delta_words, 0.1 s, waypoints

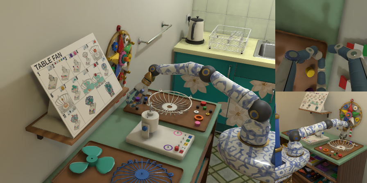R -19 954 1615, -55 80 -25, -72 -30 62, 26, tips 0 -17 148, 21 12 146, -18 11 148. Base. Camera 1007, 1 47 88, 100 -2 0

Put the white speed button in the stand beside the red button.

R right 13 up 20 near 6 tipaway 0 close 4t500503499i500500500m501498499 B500500500
